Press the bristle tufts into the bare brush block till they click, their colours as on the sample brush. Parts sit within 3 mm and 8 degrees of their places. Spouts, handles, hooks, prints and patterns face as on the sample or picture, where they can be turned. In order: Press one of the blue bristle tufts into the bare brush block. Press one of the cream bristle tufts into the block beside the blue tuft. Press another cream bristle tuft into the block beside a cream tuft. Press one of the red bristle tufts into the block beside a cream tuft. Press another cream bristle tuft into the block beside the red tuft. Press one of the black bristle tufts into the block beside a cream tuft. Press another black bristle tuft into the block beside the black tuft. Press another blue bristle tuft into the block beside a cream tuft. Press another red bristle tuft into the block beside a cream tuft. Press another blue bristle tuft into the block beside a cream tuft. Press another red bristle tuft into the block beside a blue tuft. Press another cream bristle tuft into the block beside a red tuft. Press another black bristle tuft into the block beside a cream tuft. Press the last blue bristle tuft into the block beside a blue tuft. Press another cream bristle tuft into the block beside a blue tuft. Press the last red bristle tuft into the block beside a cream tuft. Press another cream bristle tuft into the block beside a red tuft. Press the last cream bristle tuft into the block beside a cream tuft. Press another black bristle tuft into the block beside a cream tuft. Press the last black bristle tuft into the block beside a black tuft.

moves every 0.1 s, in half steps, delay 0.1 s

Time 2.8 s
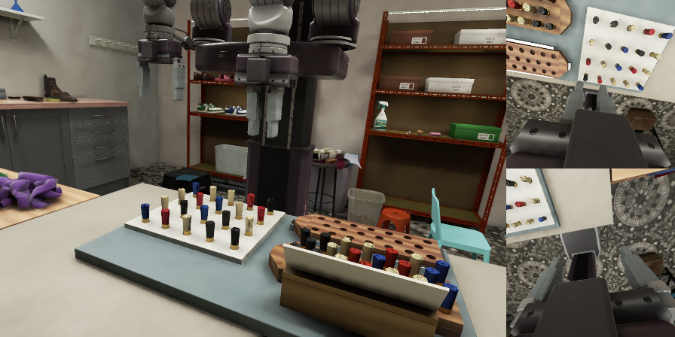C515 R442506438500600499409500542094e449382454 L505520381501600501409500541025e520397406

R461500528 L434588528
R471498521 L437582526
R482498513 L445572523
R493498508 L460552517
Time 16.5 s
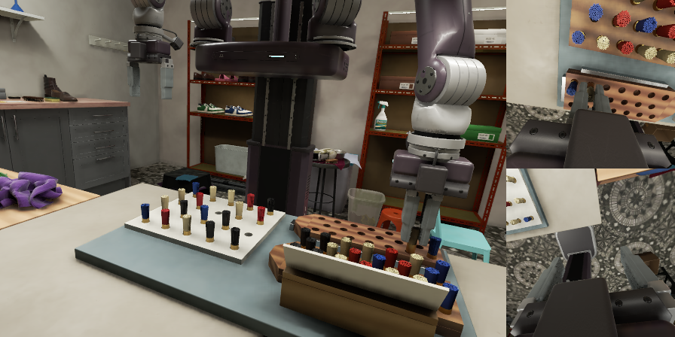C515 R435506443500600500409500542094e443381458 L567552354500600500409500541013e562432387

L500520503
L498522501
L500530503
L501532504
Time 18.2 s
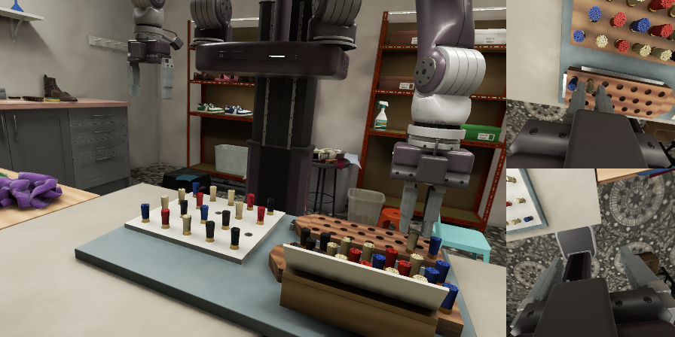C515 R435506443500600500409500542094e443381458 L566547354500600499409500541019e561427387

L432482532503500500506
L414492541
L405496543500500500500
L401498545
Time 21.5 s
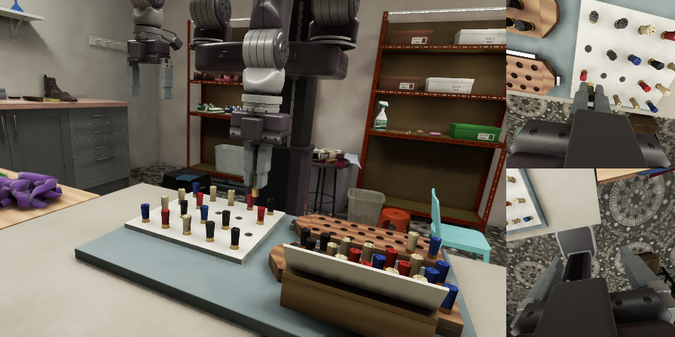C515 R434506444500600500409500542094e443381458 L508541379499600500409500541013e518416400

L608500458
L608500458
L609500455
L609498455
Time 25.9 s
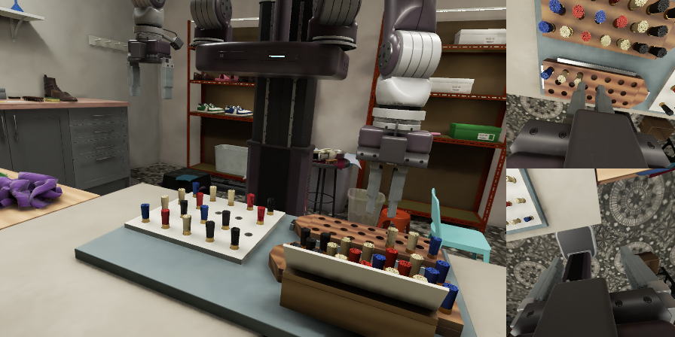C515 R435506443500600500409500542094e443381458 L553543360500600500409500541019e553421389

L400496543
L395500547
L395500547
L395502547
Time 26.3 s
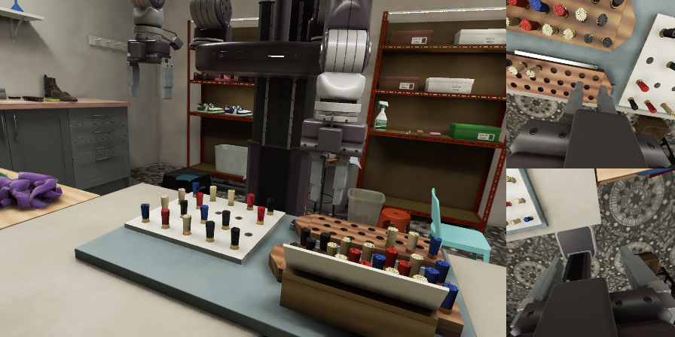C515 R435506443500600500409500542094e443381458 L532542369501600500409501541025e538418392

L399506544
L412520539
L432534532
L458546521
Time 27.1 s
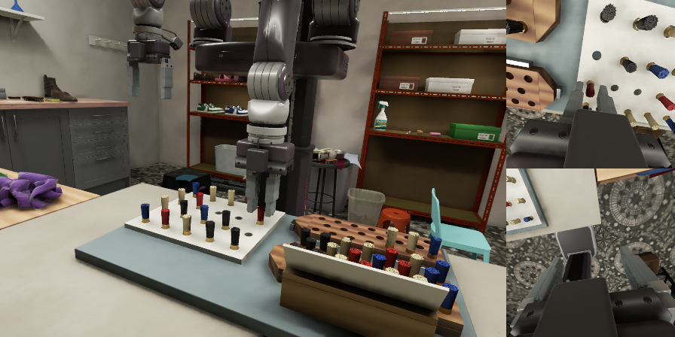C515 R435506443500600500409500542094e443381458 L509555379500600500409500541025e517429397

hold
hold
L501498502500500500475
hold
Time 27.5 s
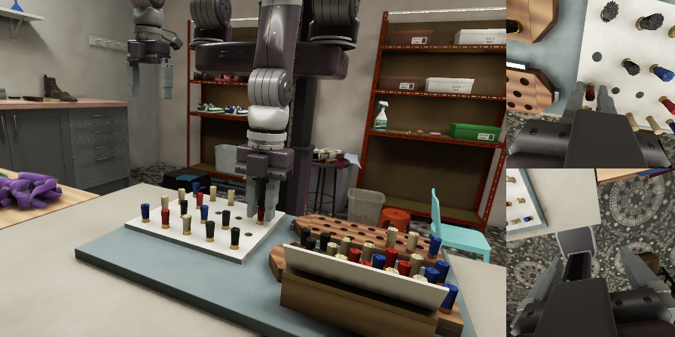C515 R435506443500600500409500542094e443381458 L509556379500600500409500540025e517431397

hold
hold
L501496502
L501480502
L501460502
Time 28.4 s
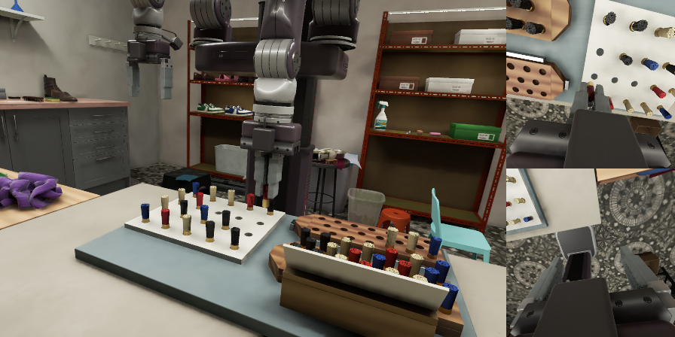C515 R434506443500600500409500542094e443381458 L511543378500600499409500541013e520420398

L584480466
L592494463
L595500460
L594500463
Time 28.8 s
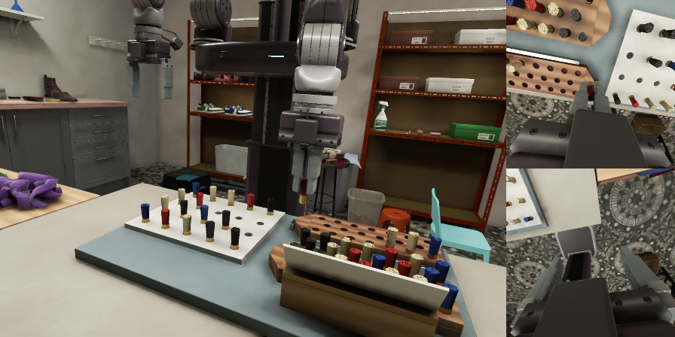C515 R435506443500600500409500542094e443381458 L529540371499600500409499541013e532416395

L594502463
L592506463
L576518472
L556530479
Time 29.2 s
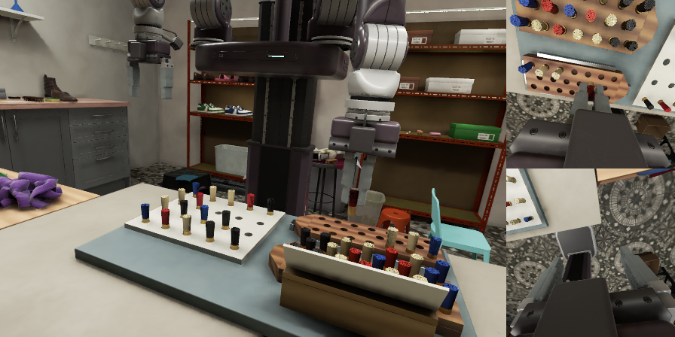C515 R435506443500600500409500542094e443381458 L547541363499600500409499540013e547418391

L532538489
L514538495
L504524499
hold
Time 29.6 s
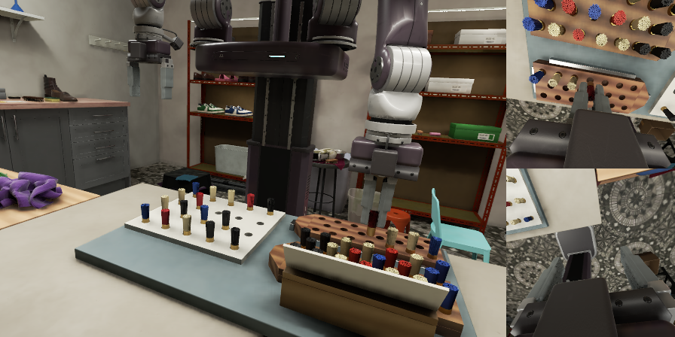C515 R435506443500600500409500542094e443381458 L553549360500600500409500541013e552426388

hold
hold
L500504503
L498510501
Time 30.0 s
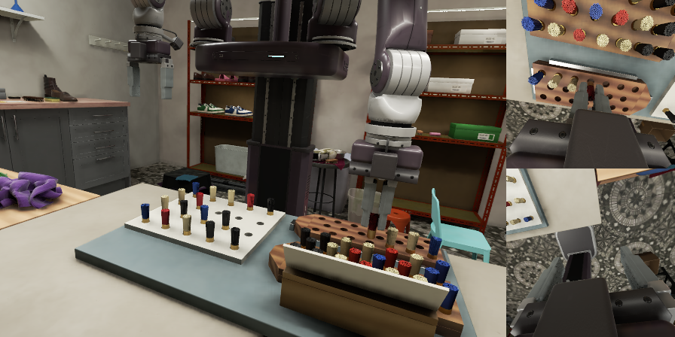C515 R435506443500600500409500542094e443381458 L553549360500600500409500540013e552427388

L498512501
L500514503
L501518502
L501522502
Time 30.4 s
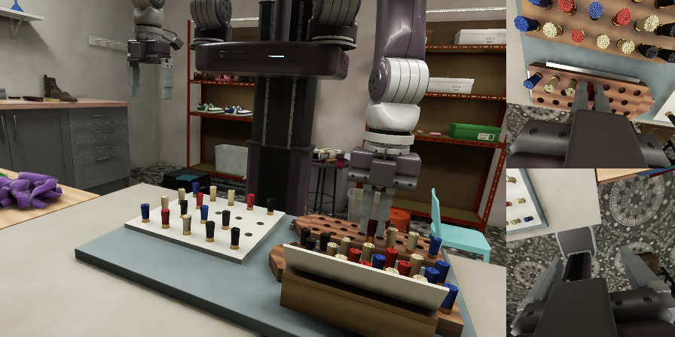C515 R435506443500600500409500542094e443381458 L553552360500600500409500541013e552429388

L500526500
L500534503
L499534506
hold
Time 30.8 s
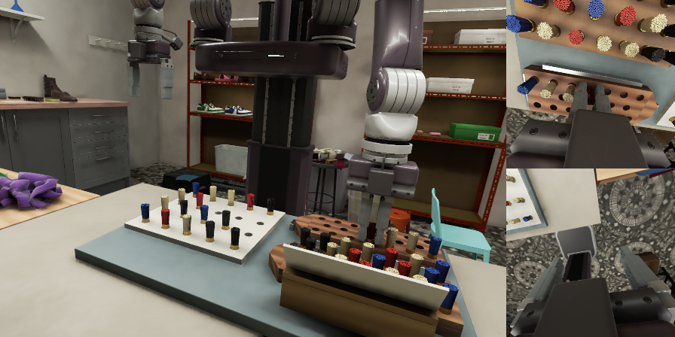C515 R434506444500600499409500542094e442381458 L553556360500600500409500540015e552433387

hold
hold
L502504503
L502500503500500500510
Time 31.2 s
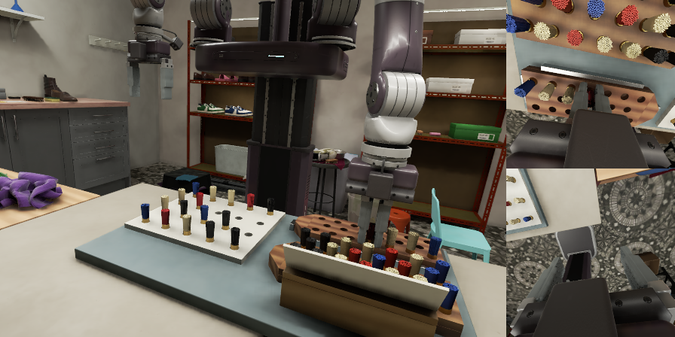C515 R435506444500600499409500542094e443381458 L553557360500600500409500540013e552434387

L502498503500500500506
L501492502
L502458503
L500426503
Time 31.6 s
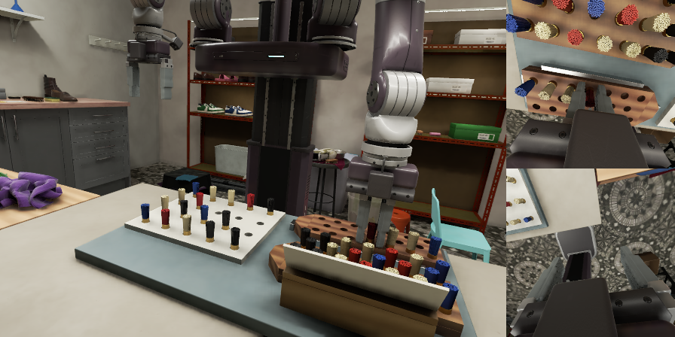C515 R435506443500600500409500542094e443381458 L553556360500600500409500540019e552433387

L500438503
L498470504500500500481
L500494503
L500502500
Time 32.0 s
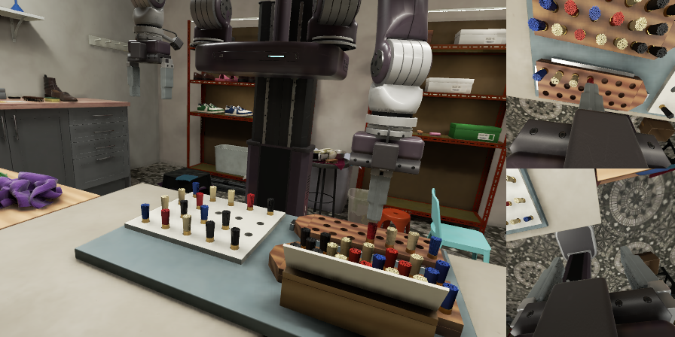C515 R435506443500600500409500542094e443381458 L553545360500600499409500540000e552424389

L501506502
L500506503
L500508503
L500514503
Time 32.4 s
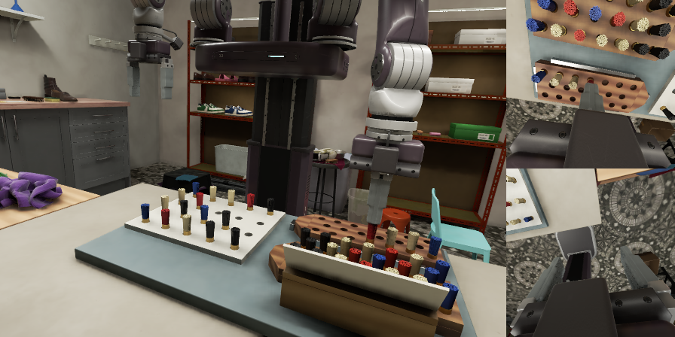C515 R435506443500600500409500542094e443381458 L553547360500600500409500540000e552425389

L500520503
L500522503
L500530503
L501536502
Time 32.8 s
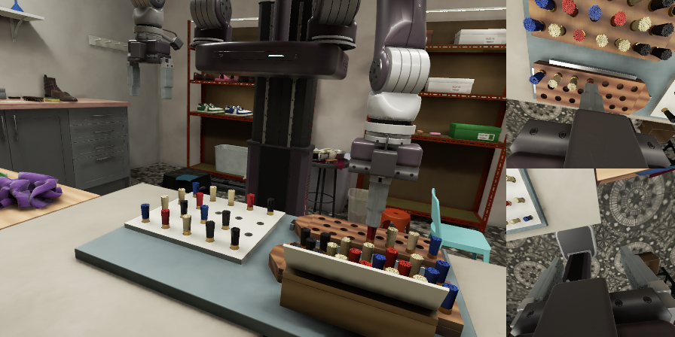C515 R434506444500600499409500542094e443381458 L553548360500600499409501540000e552427388

L501536502
hold
hold
L500504503
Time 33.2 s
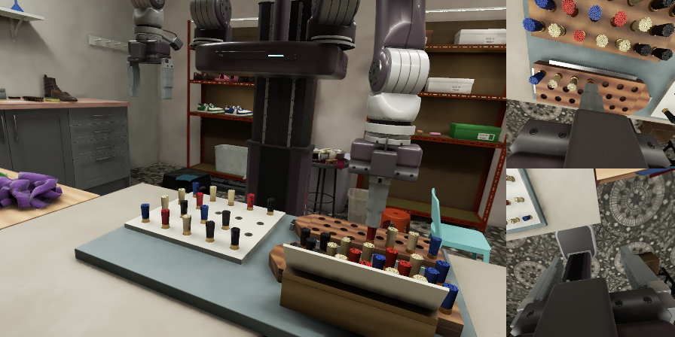C515 R434506444500600499409500542094e442381458 L553549360500600499409501540000e552427388

L498476504
L492466506
L482466516500500500500
L460478534
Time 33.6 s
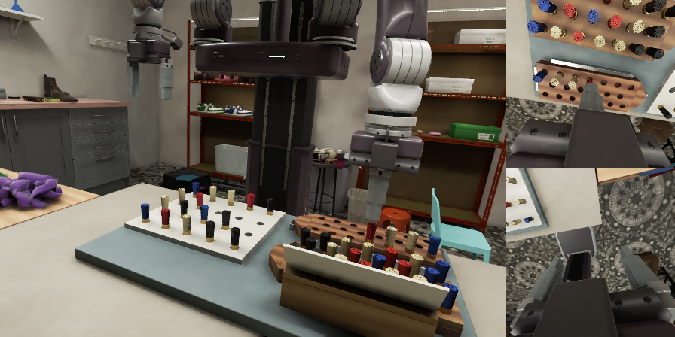C515 R435506442500600500409500542094e443381458 L552545361500600500409500540000e552423389

L439484545500500500525
L423494551
L417498556
L415500557
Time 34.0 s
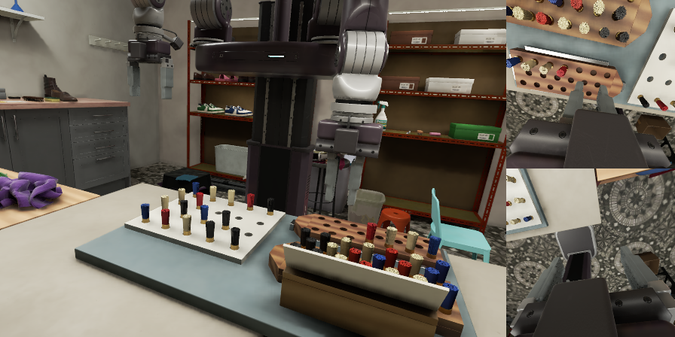C515 R435506443500600500409500542094e443381458 L539542370500600500409500540025e543418392

L414498558
L413498561
L413498561
L415500560
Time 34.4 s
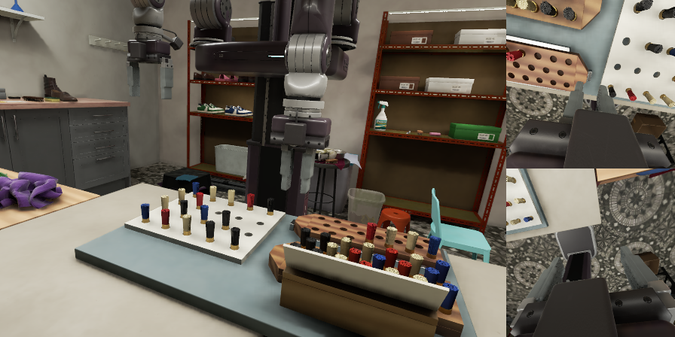C515 R435506443500600500409500542094e443381458 L521542381501600500409501540025e528416397

L414500558
L414502558
L417506559
L428520550
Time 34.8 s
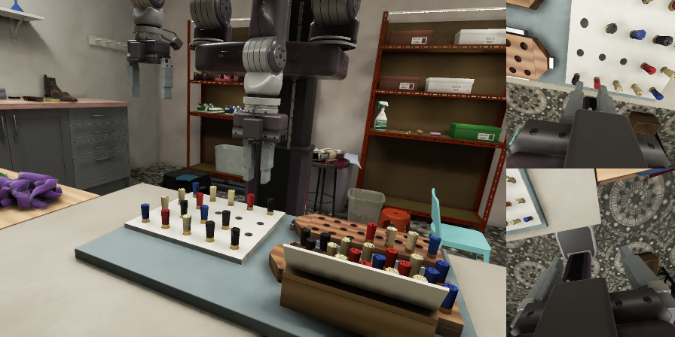C515 R435506443500600500409500542094e443381458 L504543393501600500409501540025e514416405

L444534541
L465546526
L482550513
L494546505
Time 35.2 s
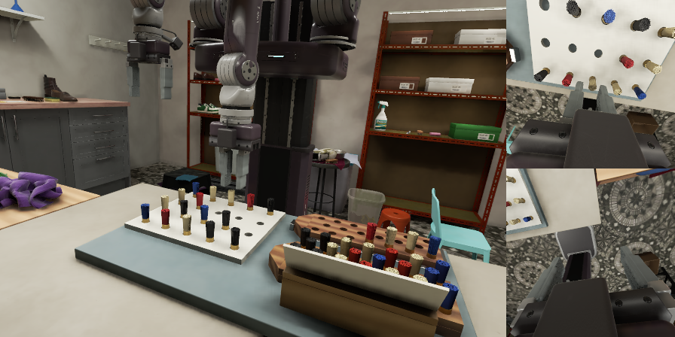C515 R434506443500600500409500542094e443381458 L493550400501600500409501541025e503422411

L500536503
L501518502
hold
hold
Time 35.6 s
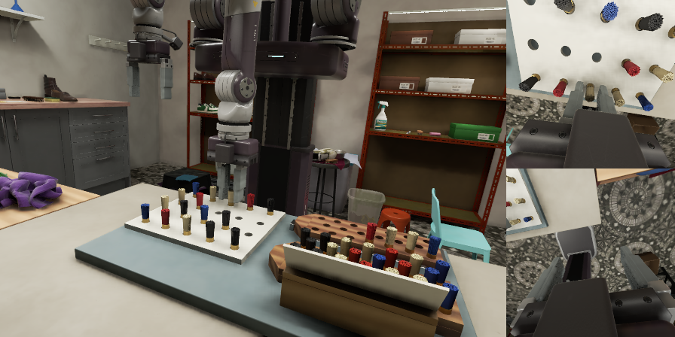C515 R434506443500600500409500542094e443381458 L493557400500600500409500541025e502430410

hold
L501500502500500500475
hold
hold
hold
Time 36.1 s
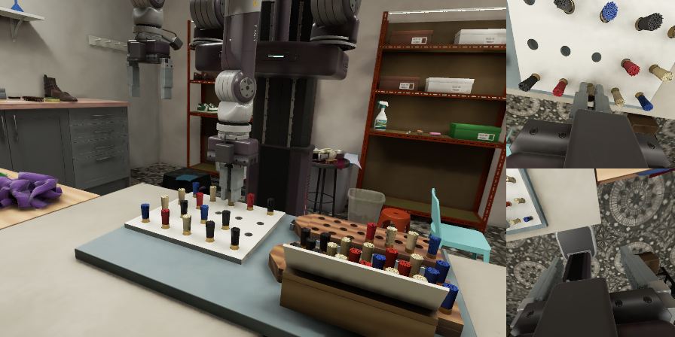C515 R434506443500600500409500542094e443381458 L493556400500600500409500541013e502430410

L501496502
L501480502
L503460500
L511438495
L523428488
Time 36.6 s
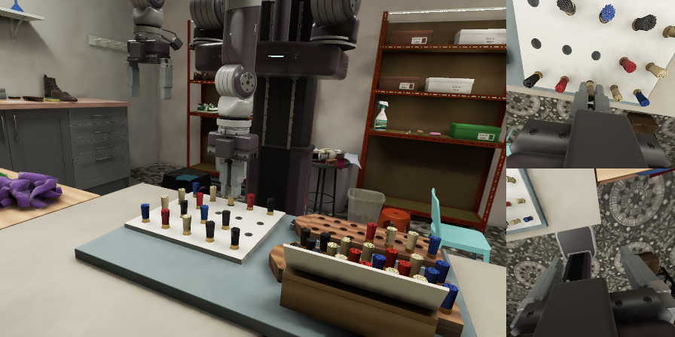C515 R434506443500600500409500542094e443381458 L493553400500600500409500541013e502426411

L546440471
L569460455
L585480443
L593494437
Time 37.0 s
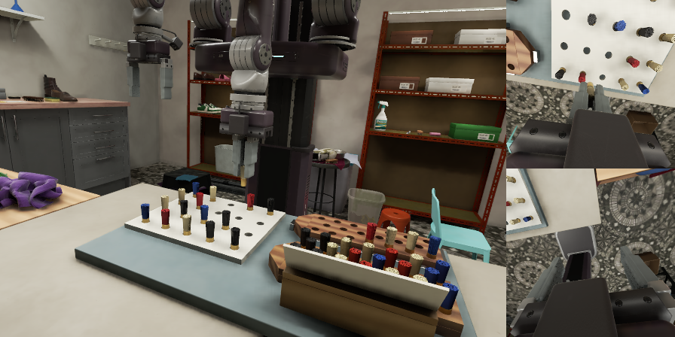C515 R434506444500600500409500542094e443381458 L501541395500600500409500541013e510415408

L596500437
L594500436
L593498437
L594498436
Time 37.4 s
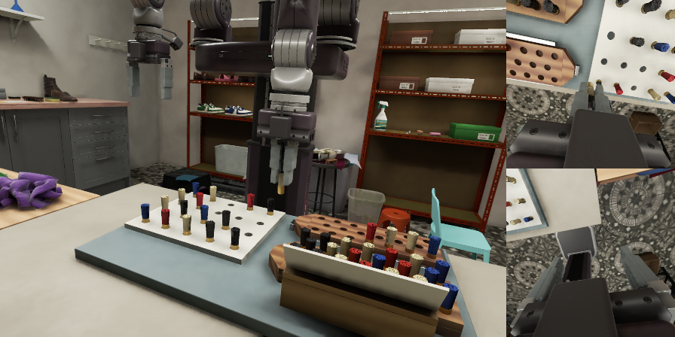C515 R435506443500600500409500542094e443381458 L520540382500600501409499540013e526414399

L596502437
L591506438
L576520452
L556530464
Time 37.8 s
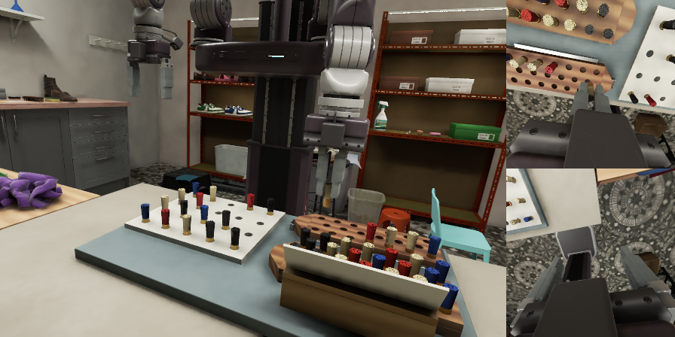C515 R435506443500600500409500542094e443381458 L538541369499600501409499541013e541417393

L532538479
L515536489
L504524499
L501508502
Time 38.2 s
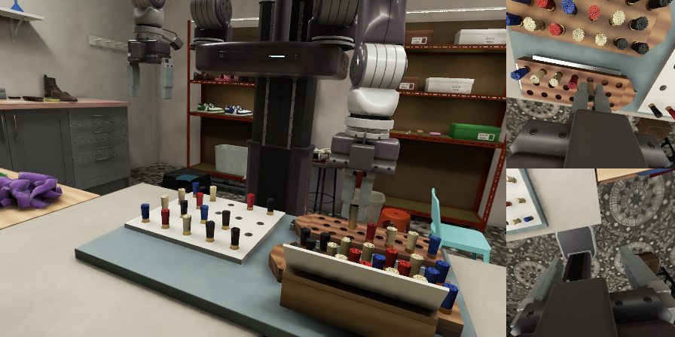C515 R435506443500600500409500542094e443381458 L546548363500600501409500541013e547425389

hold
hold
L500502503
L498508504
L498514504
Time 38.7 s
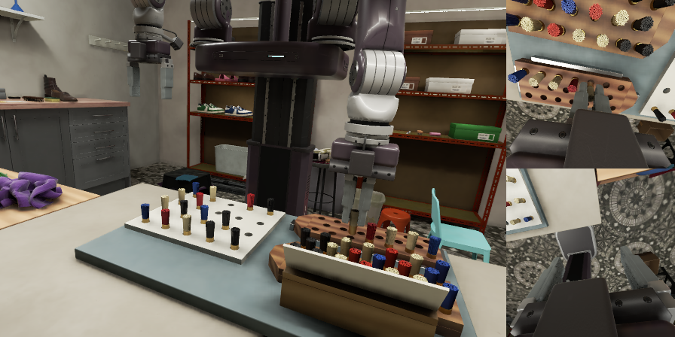C515 R435506443500600500409500542094e443381458 L546549363500600500409500541013e547426389

L500516503
L501520502
L501524502
L501528502
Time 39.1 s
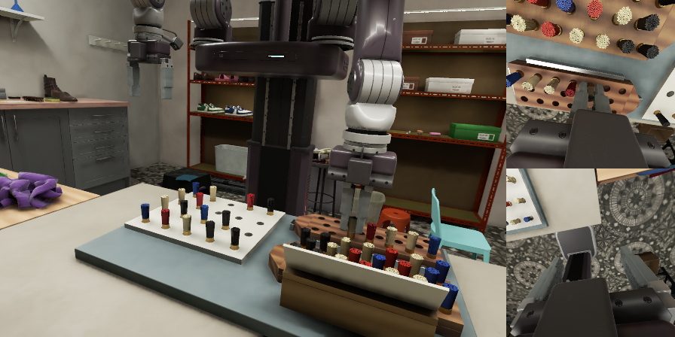C515 R435506443500600500409500542094e443381458 L546553364500600500409500541013e547430389

L501538504
L501536504
hold
hold
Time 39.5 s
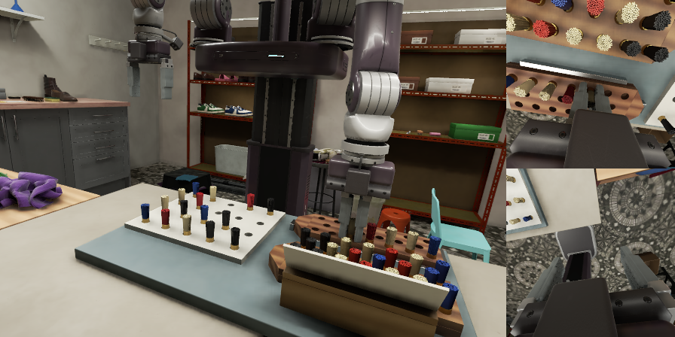C515 R435506444500600499409500542094e442381458 L546557364500600500409500541014e547434388

L501508502
L501500502498500501510
L501498502498500501506
L501492502
L502458503
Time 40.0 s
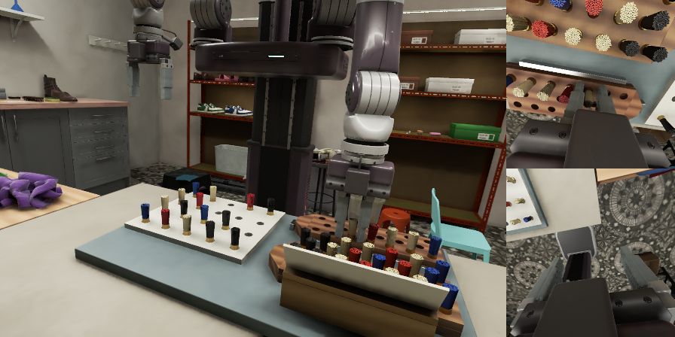C515 R434506443500600500409500542094e443381458 L546557364500600500409500541019e547433388

L501426504
L500438503
L500470503502500499481
L500494500
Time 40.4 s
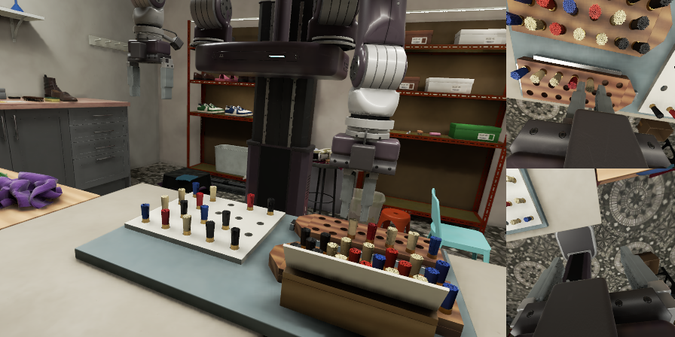C515 R435506443500600500409500542094e443381458 L546546364500600499409500541019e547423390

L500502500
L501504502
L501504502
L500508503
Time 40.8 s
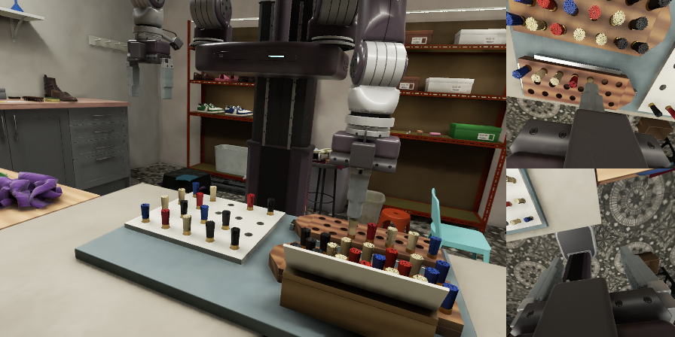C515 R435506443500600500409500542094e443381458 L546546364500600501409500541000e547423390

L500514503
L500520503
L501522502
L500532503
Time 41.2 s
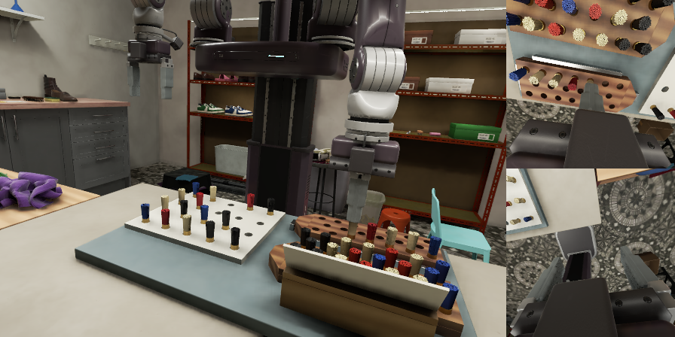C515 R435506444500600499409500542094e443381458 L546548364500600500409500541000e547425389

L501538502
L501538502
hold
hold
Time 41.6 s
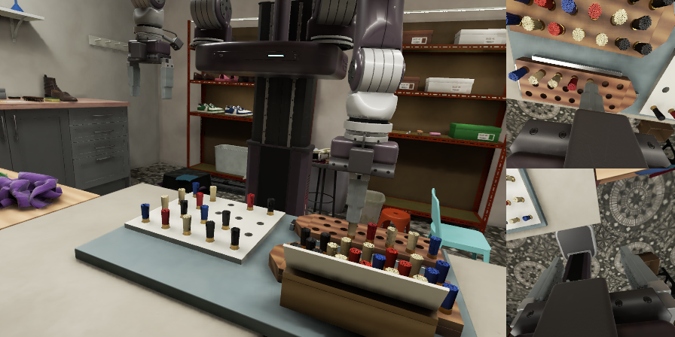C515 R434506445500600499409500542094e442381458 L546549364500600500409501541000e547427389

L501506502
L501476504
L493464508
L481466519
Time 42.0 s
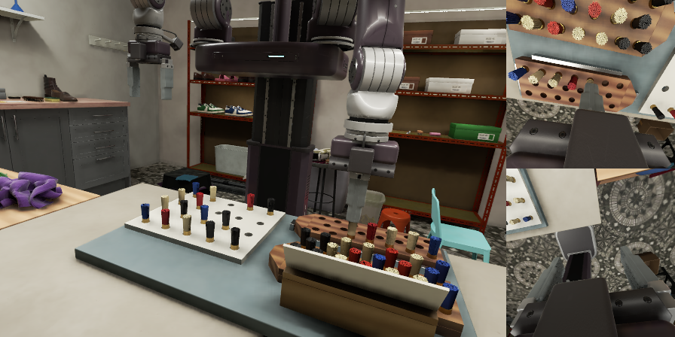C515 R435506443500600500409500542094e443381458 L546547364500600501409500541000e547424390

L461478541
L441486555498500501525
L427494563
L420498566
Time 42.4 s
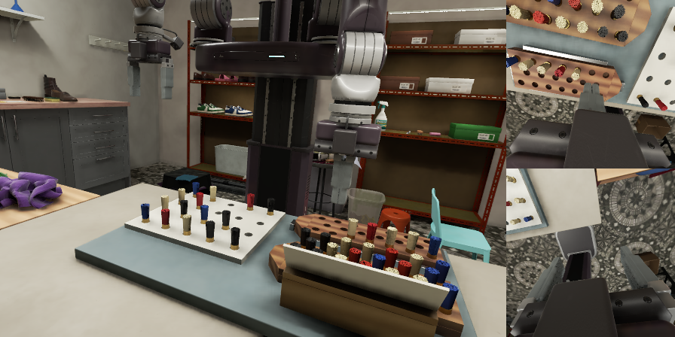C515 R435506444500600500409500542094e443381458 L539542370500600500409500541015e541418393

L418502570
L420508571
L431518561
L445532547
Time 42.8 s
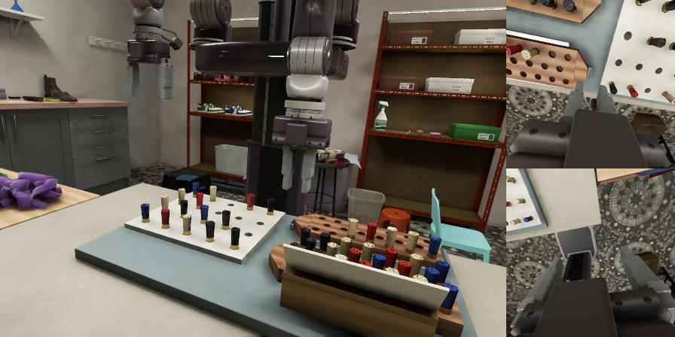C515 R435506443500600500409500542094e443381458 L522543384500600499409500541025e527417398

Re498502497 L466546532e467546516
Re496500495 L482552516e485554513
Re496500495 L494546505e495548511
Re496500495 L498534501e501538509
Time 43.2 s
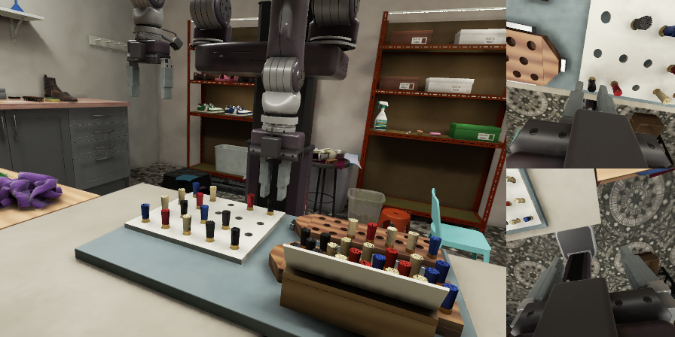C515 R434506443500600500409500542094e442381458 L514552391500600500409500541025e519425401

L501518502
hold
hold
hold
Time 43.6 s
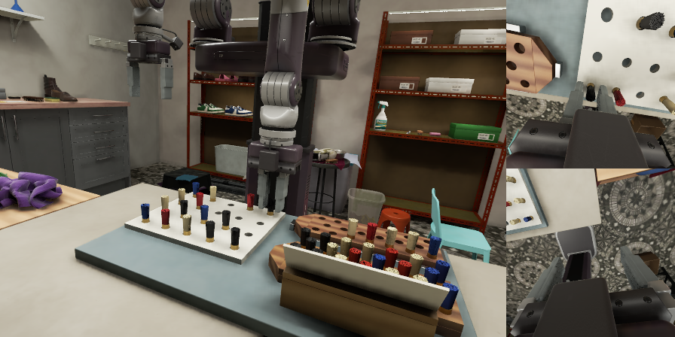C515 R435506443500600500409500542094e442381457 L514557391500600500409500541025e520430402

L500498500500500500475
hold
hold
hold
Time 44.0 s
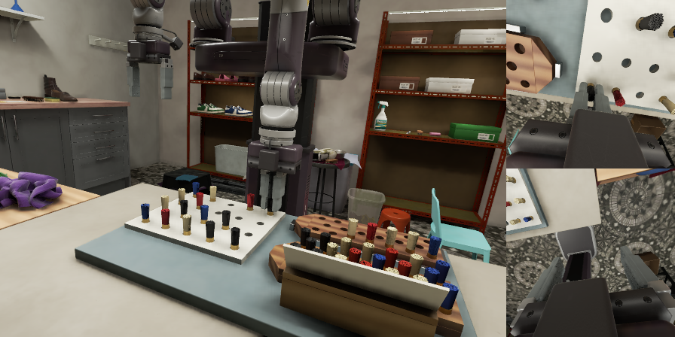C515 R435506443500600500409500542094e442381457 L514556391500600500409500541013e520430402

L500488503
L500470503
L504450499
L512432493
L526432481
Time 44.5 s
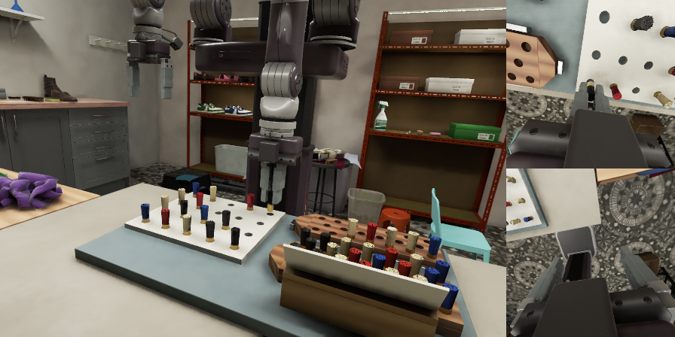C515 R435506443500600500409500542094e442381457 L514551391500600500409500541013e520424403

L543448464
L558470447
L567488439
L570500436
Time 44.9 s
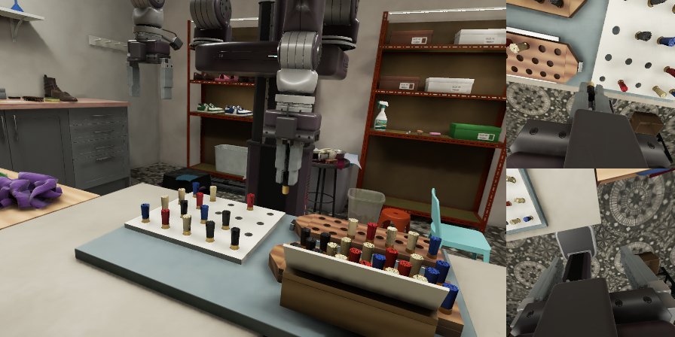C515 R435506443500600500409500542094e442381457 L522540384499600500409499541013e528415402

L568504438
L561512445
L549524459
L533536471
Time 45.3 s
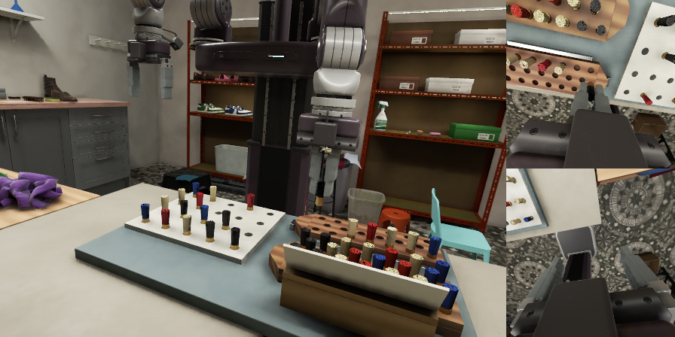C515 R435506443500600500409500542094e442381457 L535541371499600500409499541013e539418396

L517540485
L506530495
L501514502
hold
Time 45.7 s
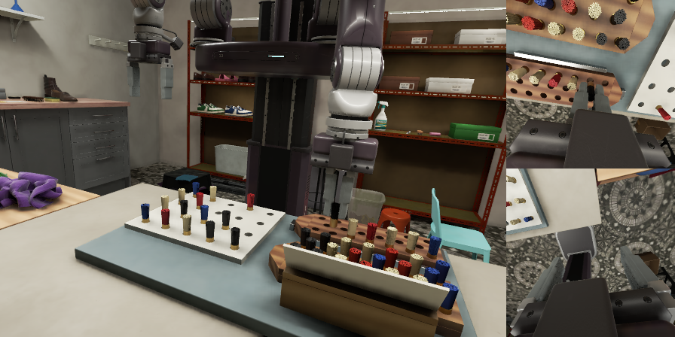C515 R435506443500600500409500542094e442381457 L540548367500600500409500541013e542426393

hold
hold
L501502502
L503508500
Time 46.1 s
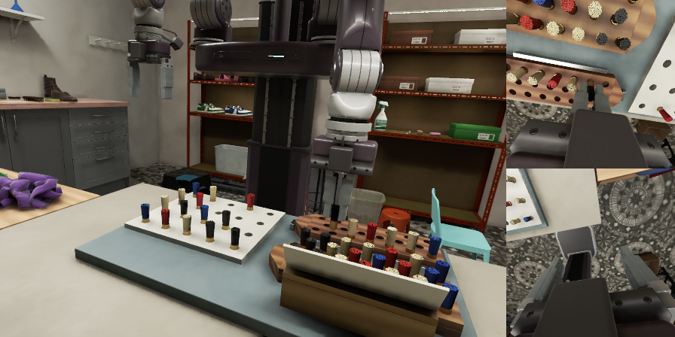C515 R435506443500600500409500542094e442381457 L539549367500600500409500541013e542426393

L501512502
L501514502
L500514503
L501512502
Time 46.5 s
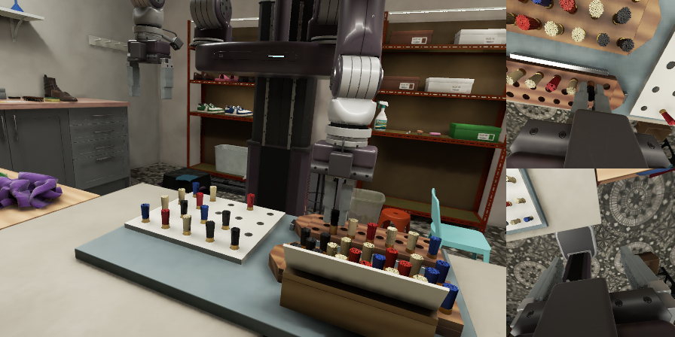C515 R435506443500600500409500542094e442381457 L540552367500600500409500541013e542428392

L500508503
hold
hold
hold
